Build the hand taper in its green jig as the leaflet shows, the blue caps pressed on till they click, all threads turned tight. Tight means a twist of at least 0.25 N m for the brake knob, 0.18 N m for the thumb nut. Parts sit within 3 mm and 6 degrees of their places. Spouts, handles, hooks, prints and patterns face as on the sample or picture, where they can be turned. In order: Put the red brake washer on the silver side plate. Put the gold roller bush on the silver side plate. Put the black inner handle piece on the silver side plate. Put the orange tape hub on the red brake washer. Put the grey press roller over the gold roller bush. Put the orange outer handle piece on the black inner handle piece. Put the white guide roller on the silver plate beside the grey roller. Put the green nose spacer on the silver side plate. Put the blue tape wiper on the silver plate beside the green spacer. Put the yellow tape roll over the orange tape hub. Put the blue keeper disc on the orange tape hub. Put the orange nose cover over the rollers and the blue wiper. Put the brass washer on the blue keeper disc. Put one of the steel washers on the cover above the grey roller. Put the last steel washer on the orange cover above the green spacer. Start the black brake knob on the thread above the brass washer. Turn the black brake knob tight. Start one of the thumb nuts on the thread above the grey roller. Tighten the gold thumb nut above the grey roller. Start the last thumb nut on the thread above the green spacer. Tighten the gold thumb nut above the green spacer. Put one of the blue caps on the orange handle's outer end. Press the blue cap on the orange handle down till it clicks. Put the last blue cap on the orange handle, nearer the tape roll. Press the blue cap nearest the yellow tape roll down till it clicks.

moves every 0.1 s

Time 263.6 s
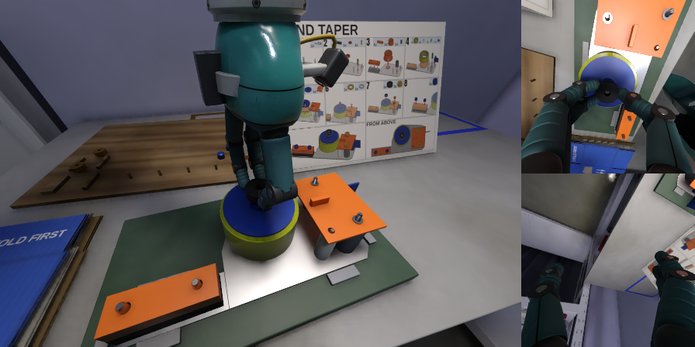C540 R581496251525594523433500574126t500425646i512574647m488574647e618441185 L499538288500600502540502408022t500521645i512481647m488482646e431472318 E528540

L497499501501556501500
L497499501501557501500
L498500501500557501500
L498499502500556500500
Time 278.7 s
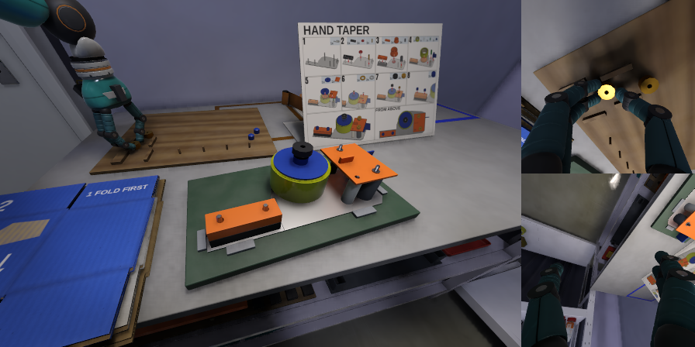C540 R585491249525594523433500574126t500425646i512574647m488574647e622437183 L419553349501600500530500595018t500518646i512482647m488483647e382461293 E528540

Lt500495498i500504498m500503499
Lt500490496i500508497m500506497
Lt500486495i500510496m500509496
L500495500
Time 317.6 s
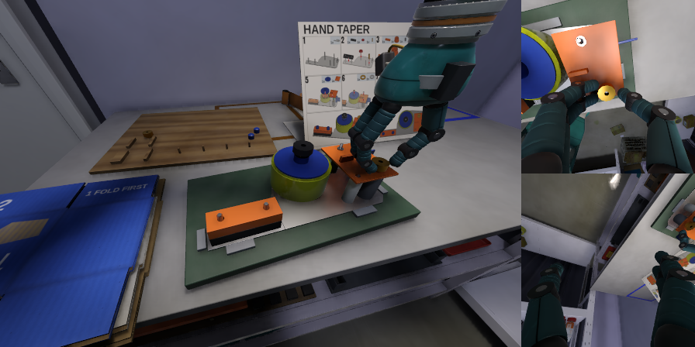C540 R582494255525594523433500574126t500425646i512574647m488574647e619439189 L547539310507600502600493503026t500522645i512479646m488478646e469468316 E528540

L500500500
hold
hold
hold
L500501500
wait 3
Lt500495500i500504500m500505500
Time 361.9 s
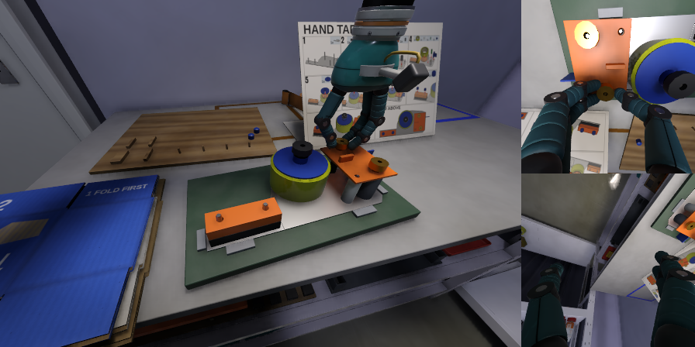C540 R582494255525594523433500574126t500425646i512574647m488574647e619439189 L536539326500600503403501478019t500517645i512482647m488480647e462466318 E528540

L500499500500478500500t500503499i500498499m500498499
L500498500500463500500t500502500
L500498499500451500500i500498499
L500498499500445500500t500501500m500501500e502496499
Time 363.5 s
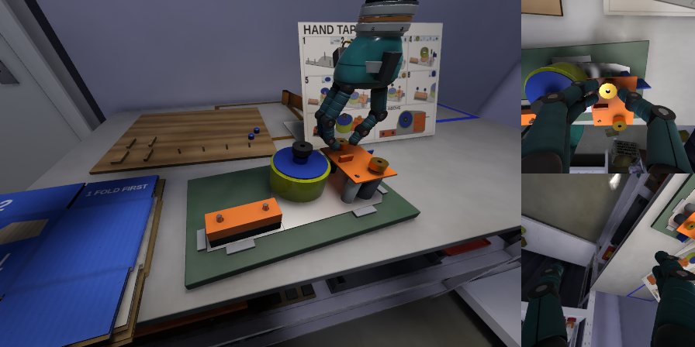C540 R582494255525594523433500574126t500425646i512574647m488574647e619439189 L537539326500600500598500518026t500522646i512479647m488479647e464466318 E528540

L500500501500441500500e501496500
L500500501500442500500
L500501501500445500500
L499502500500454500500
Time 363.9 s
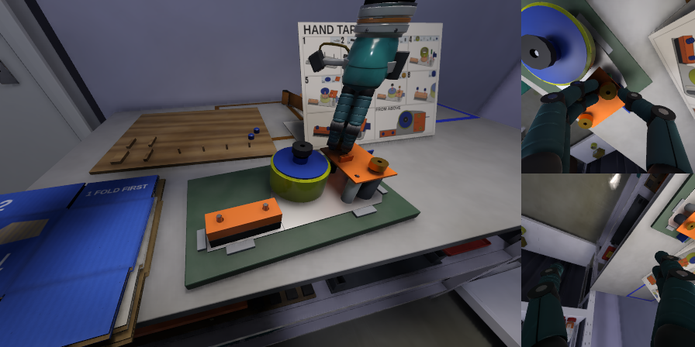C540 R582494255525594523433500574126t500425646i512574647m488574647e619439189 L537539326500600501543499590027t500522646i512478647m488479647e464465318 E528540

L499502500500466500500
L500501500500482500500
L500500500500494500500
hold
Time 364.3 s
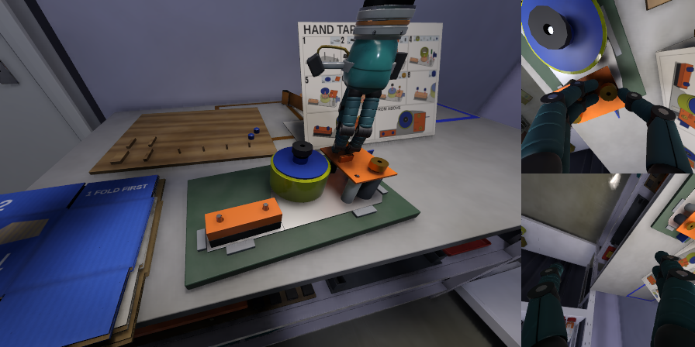C540 R582494255525594523433500574126t500425646i512574647m488574647e619439189 L537539326500600501521499598026t500522646i512478647m488479647e464465318 E528540

hold
L501500502
L501500503
hold
L500500501
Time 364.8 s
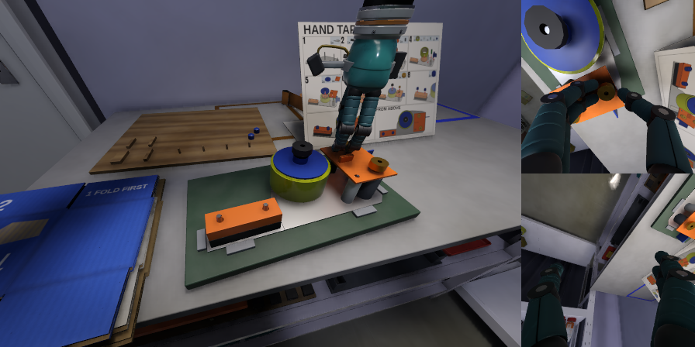C540 R582494255525594523433500574126t500425646i512574647m488574647e619439189 L537539327500600501521499598026t500522646i512478647m488479647e464465318 E528540

hold
hold
Lt500496500i500505500m500505500
Lt500495500i500506500
Lt500495500m500506500
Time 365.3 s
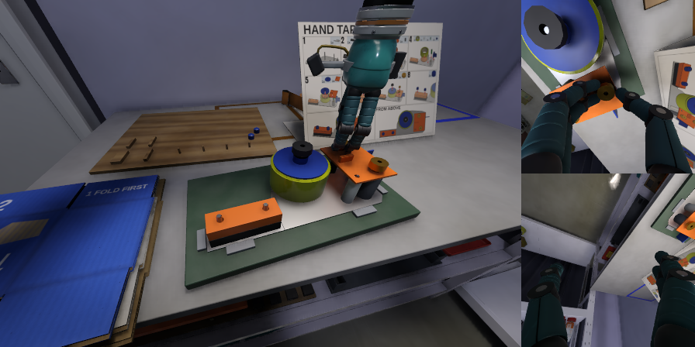C540 R582494255525594523433500574126t500425646i512574647m488574647e619439189 L537539327500600501521499598020t500518646i512481647m488482647e464465318 E528540

Lt500495500i500501500m500501500
Lt500497500
Lt500488495i500511496m500511496
Lt500477488i500522491m500521491
Lt500469480i500529486m500528486
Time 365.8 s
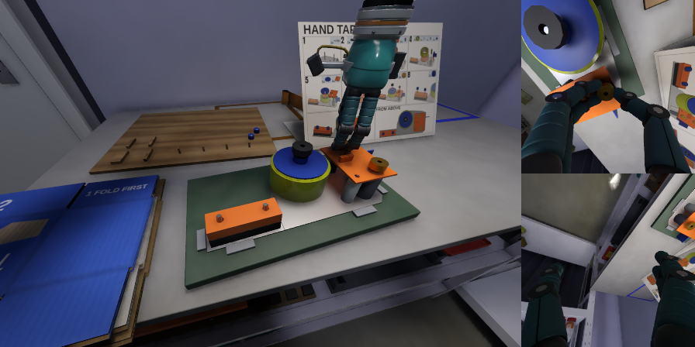C540 R582494255525594523433500574126t500425646i512574647m488574647e619439189 L537539327500600501521499598013t500515645i512484646m488484646e464465318 E528540

Lt500470481i500527487m500527487
L500499500t500470482
L500499500500501499500
L500499500500510500500
L500499500500520500500
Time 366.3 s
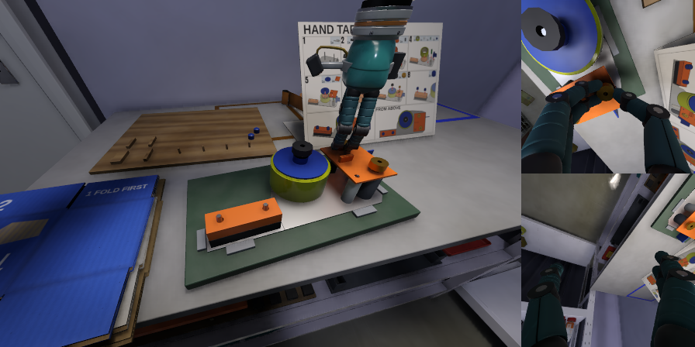C540 R582494255525594523433500574126t500425646i512574647m488574647e619439189 L537539327501600501524499597012t500514644i512484646m488484646e464465318 E528540

L500499499500526500500
L500499500500526500500
L499499500501517500500
L499499500
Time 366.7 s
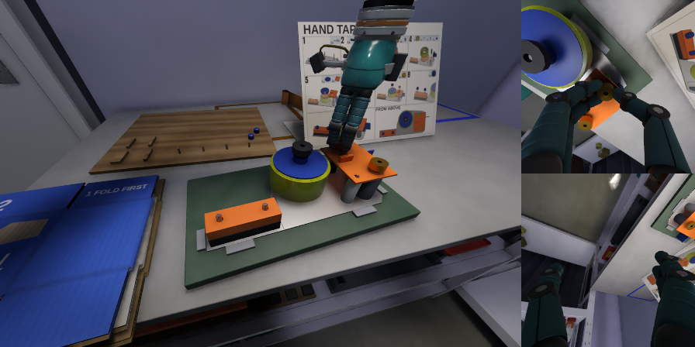C540 R582494255525594523433500574126t500425646i512574647m488574647e619439189 L537539327500600500555500583012t500514644i512484646m488485646e464465318 E528540

hold
hold
L499499500500508500500
L499499500500515500500
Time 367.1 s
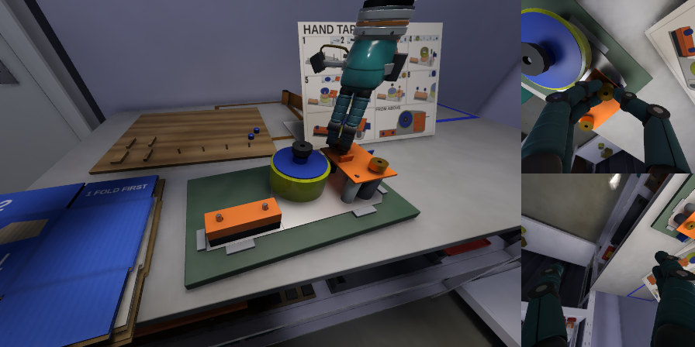C540 R582494255525594523433500574126t500425646i512574647m488574647e619439189 L537539327501600500560499580012t500514644i512484646m488485646e464465318 E528540

L499499500500518500500
L499499500500517500500
L499499500500511500500
L499499500501505500500
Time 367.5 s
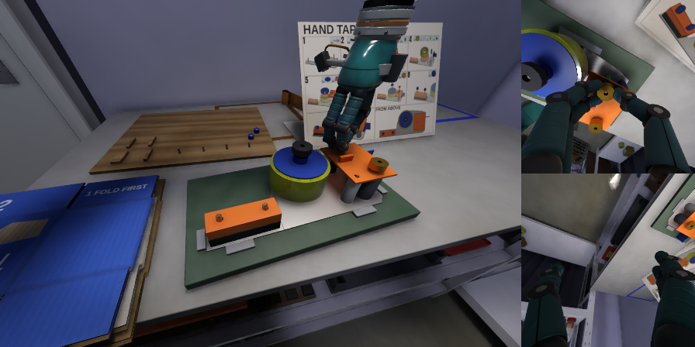C540 R582494255525594523433500574126t500425646i512574647m488574647e619439189 L537539327501600500575500566012t500514644i512484646m488485646e464466318 E528540

hold
hold
L498499501500508500500
L499499500500515501500
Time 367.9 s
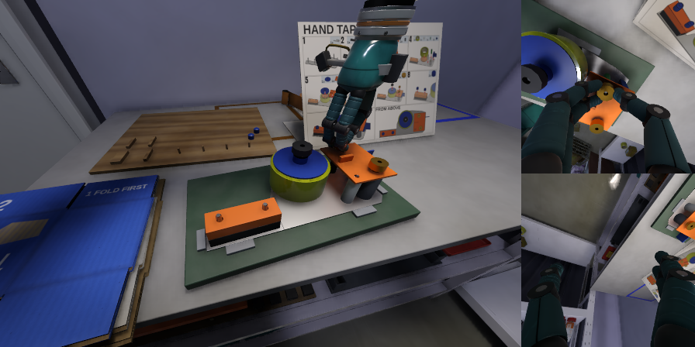C540 R582494255525594523433500574126t500425646i512574647m488574647e619439189 L537539327501600500579499562012t500514644i512484646m488485646e464466318 E528540

L499499500500518501500
L498499500500518500500
L498499501500512500500
hold
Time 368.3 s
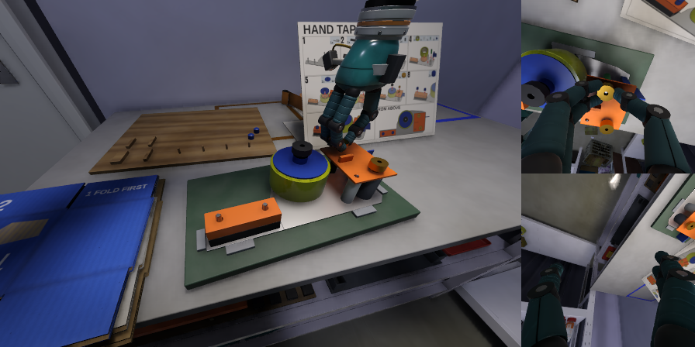C540 R582494255525594523433500574126t500425646i512574647m488574647e619439189 L537539327500600500590500544012t500515644i512484646m488486646e465466318 E528540

L498499501501502500500
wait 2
Lt500476488i500521492m500519492
Lt500492497i500507498m500507498
Lt500501500i500499500m500499500
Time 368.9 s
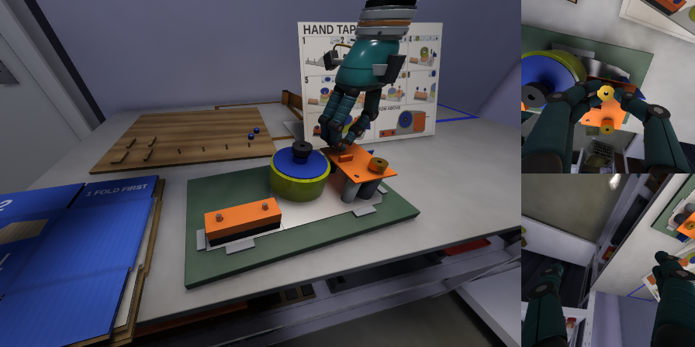C540 R582494255525594523433500574126t500425646i512574647m488574647e619439189 L537539327500600500590500543013t500515645i512484647m488485646e464466318 E528540

L499499501t500502500i500498500m500498500
Lt500502500i500497500m500496500
Lt500503500i500496500m500495500
Lt500505500i500495500m500492500
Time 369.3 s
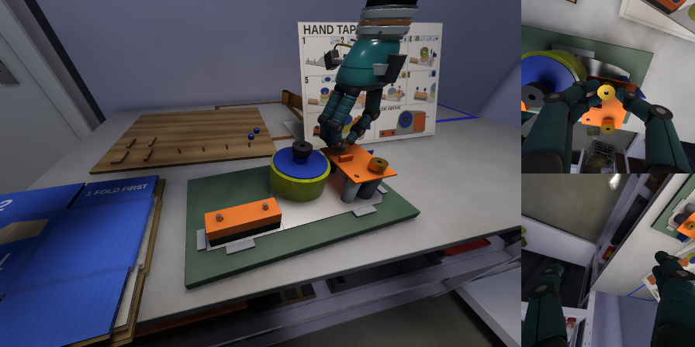C540 R582494255525594523433500574126t500425646i512574647m488574647e619439189 L537539326500600500591500542020t500519645i512480647m488483646e465466318 E528540

Li500497500m500492500
L499500501t500503500m500494500
Lm500499500
L500499500
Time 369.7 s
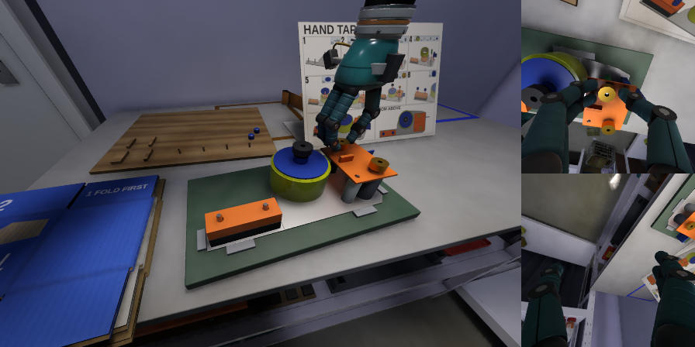C540 R582494255525594523433500574126t500425646i512574647m488574647e619439189 L537539327500600500591500542029t500523645i512477647m488476646e464466318 E528540

L500495500
L500490500
L500488500
L500489499
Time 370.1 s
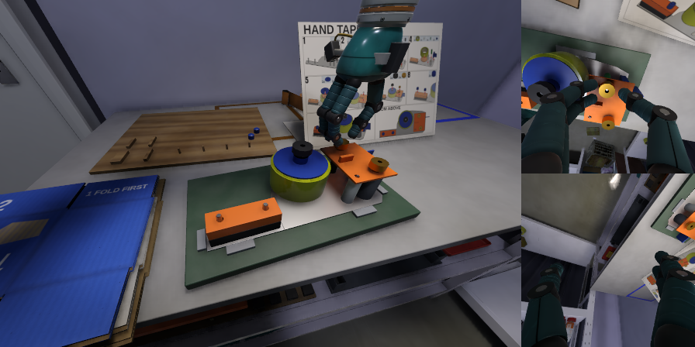C540 R582494255525594523433500574126t500425646i512574647m488574647e619439189 L537536327500600500591500542029t500523645i512477647m488477646e464464318 E528540

L501493499
L501497500
hold
hold
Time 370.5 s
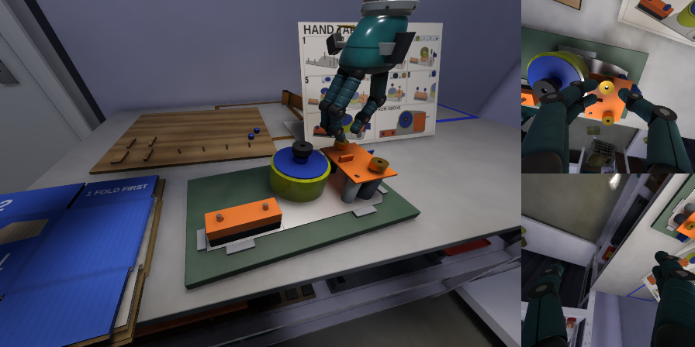C540 R582494255525594523433500574126t500425646i512574647m488574647e619439189 L537534327500600500591500542029t500523645i512477647m488477646e464463318 E528540

L500495500t500499500i500502499
L499489500t500495499i500505499m500503500
L493484503500501500500t500499500i500502500m500501500
L484484508499503501500t500494498i500505499m500504499
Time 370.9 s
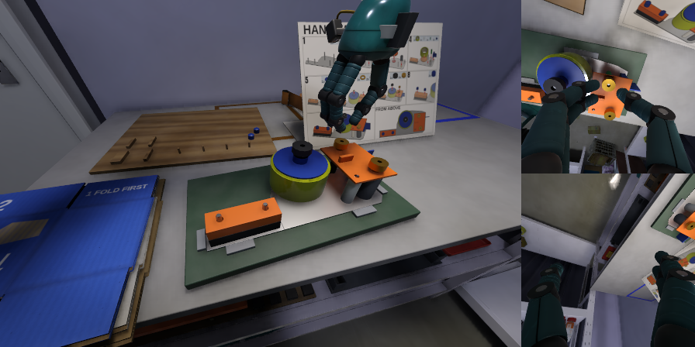C540 R582494255525594523433500574126t500425646i512574647m488574647e619439189 L535529328500600500591500541024t500521645i512480646m488478646e462460318 E528540

L471492516499507500500t500501501i500499501m500501501
L459504521500509500500t500502501m500500501
L453512526500510500500
L454515529500511500500
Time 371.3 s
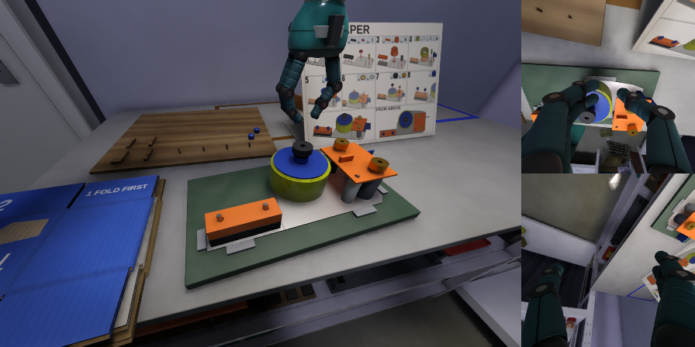C540 R582494255525594523433500574126t500425646i512574647m488574647e619439189 L518531337500600500596500528025t500522646i512480647m488479647e448460322 E528540

L457516534500511500500i500499500
L462516540500512500500
L470516546500512499500
L476516550500511500500
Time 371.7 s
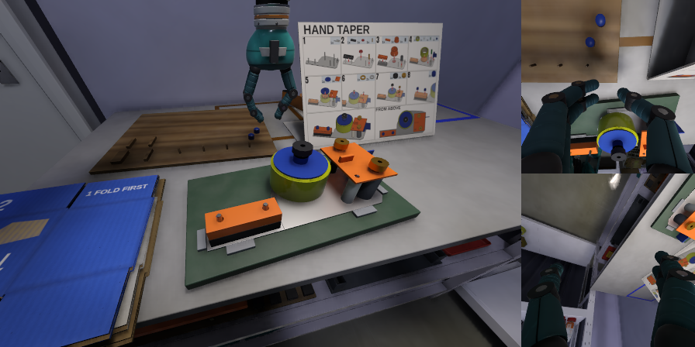C540 R582494255525594523433500574126t500425646i512574647m488574647e619439189 L503537353500600500599500513025t500522646i512479647m488479647e437464323 E528540

L482517551500511500500
L487517549501510500500
L491519539501508500500
L495519528501506500500
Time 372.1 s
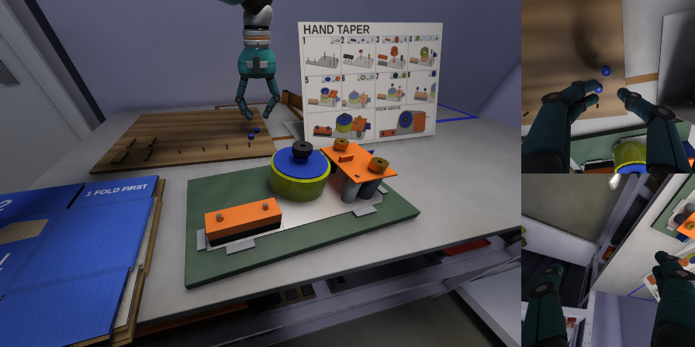C540 R582494255525594523433500574126t500425646i512574647m488574647e619439189 L496545373500600499600500499026t500522646i512479647m488479647e444471322 E528540

L498517515
L500513505501501500500
L500507501
hold
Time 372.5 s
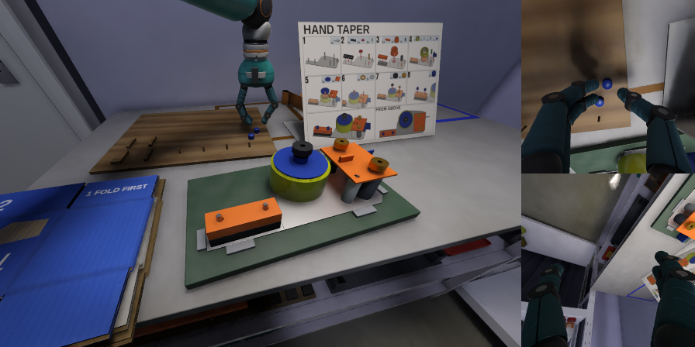C540 R582494255525594523433500574126t500425646i512574647m488574647e619439189 L495550376500600499600500496026t500522646i512479647m488479647e449475321 E528540

hold
hold
L501503500
L502507500
L502512500
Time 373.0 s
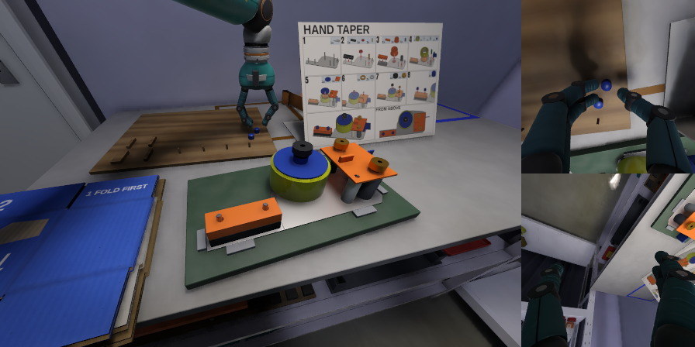C540 R582494255525594523433500574126t500425646i512574647m488574647e619439189 L496552376500600500600500496026t500522646i512479647m488479647e450476321 E528540

L501514500
L500512501
L500508500
hold
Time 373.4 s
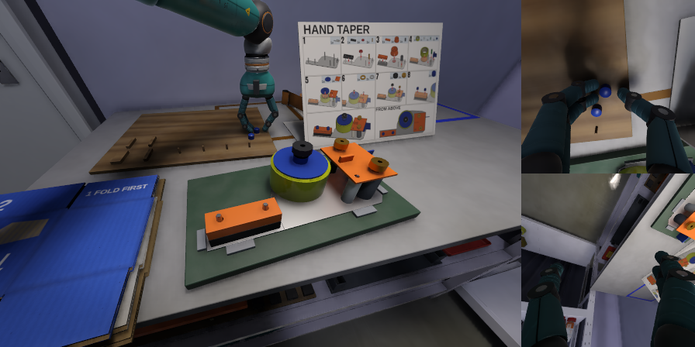C540 R582494255525594523433500574126t500425646i512574647m488574647e619439189 L496557376500600499600500496026t500522646i512479647m488479647e452479320 E528540

hold
hold
Lt500495500i500506500m500506500
hold
Lt500495500i500506500m500506500
